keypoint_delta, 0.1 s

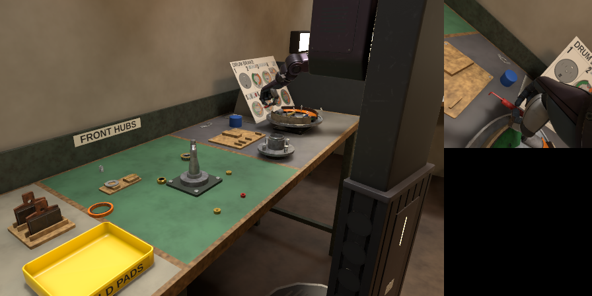R 190 308 1282, -3 100 -2, -77 -1 64, 2, tips 14 26 91, 16 44 92, 6 37 54, -9 35 49, -18 34 44. Base. Camera 412, 0 36 93, 100 0 0

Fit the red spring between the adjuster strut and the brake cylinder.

R553493531495501503502501497t501505498i501495497m500500500r500500500l500500500
